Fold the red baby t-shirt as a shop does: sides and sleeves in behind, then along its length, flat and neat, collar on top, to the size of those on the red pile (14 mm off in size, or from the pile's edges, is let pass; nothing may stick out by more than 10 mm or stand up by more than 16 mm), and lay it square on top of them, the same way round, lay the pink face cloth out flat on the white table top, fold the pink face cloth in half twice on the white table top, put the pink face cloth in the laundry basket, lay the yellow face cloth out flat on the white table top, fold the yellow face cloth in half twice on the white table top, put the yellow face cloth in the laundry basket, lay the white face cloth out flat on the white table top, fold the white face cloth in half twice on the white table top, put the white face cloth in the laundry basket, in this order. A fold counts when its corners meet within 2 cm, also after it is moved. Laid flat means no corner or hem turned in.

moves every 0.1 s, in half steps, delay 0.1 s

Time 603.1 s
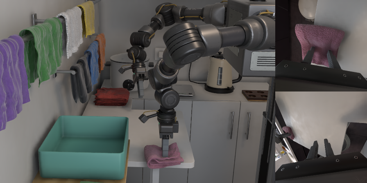C518 R508640674510582444485557581021e541550751 L528657561500600500503500600043e534547515

L501472498e509494487
L500470500e506488492
L501474498500502500504e508492489
L506484492510500500500e531504456
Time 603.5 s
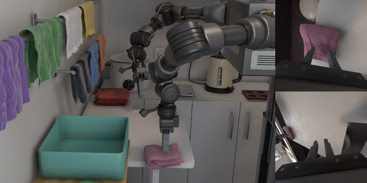C518 R508640674510582444485557581021e541549751 L528651561500600500503500600043e536546512

L507494483524500500506e560508425
L513504475533500498500e578514408
L514508473536500498504
L514506476534500500500
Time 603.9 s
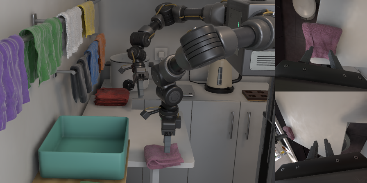C518 R508640674510582444485557581021e541550751 L529650557501599516503484599055e545547501

L512502476534500500503
L512502479534500500500
L512502476534500500504
L513504475534500500500
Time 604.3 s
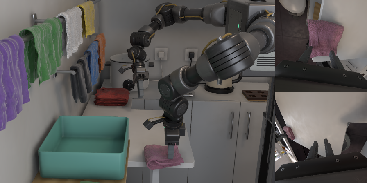C518 R508640674510582444485557581021e541550751 L532651553502593538503462592062e560550488

L514504473534500500504
L513504475534500500500
L513500475533500498504
L512500476533500498500
